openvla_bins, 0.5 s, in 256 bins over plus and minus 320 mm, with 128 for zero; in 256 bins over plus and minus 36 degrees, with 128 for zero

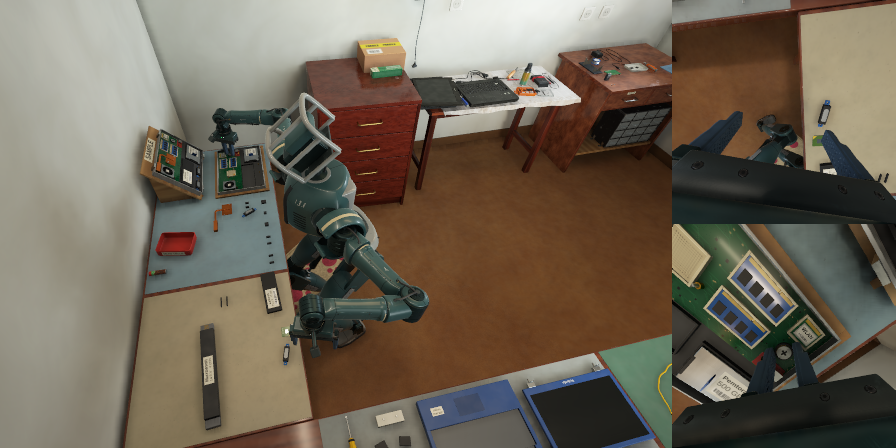R -543 -365 1927, 0 66 75, -95 -23 20, 25. L -63 357 1136, 1 66 75, -99 -8 8, 110. Base. Camera 1228, 0 -66 -75

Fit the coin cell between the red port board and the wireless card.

128 126 126 128 128 128 58 128 128 128 128 128 128 255 128 128 128
